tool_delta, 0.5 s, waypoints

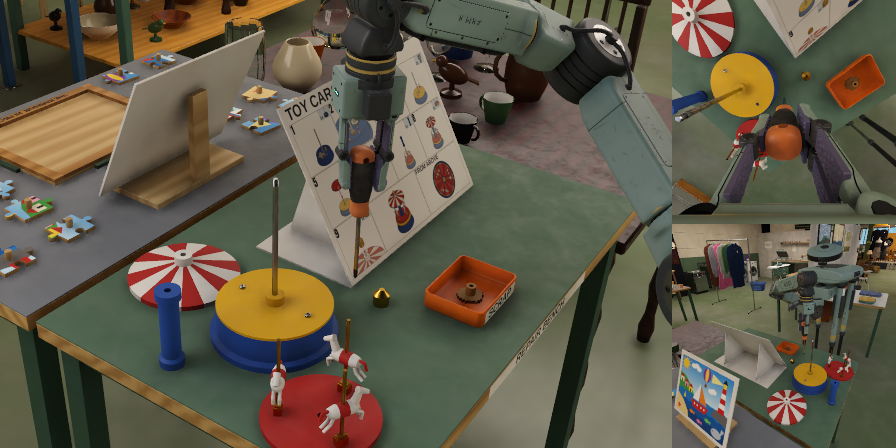R 58 579 1077, -2 100 0, 96 2 28, 31. Base. Camera 835, 2 52 85, 100 -4 0

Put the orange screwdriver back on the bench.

R568675501501487542491 B500500500
